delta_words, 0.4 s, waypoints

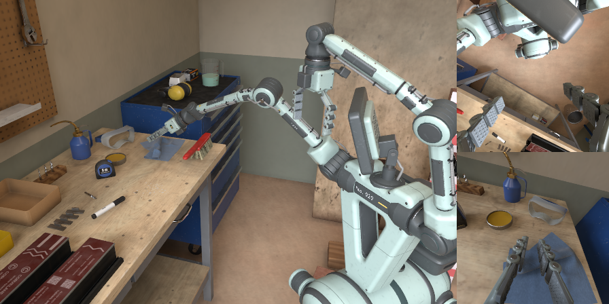R -317 692 1550, -77 57 28, 34 0 94, 22. L 222 420 1005, 0 100 0, 45 0 -89, 116. Camera 926, 0 44 90, 100 0 0

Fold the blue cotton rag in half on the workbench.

R left 41 down 9 away 62 tipnear 2 cw 12 tipright 4 close 3 L right 0 tipaway 0
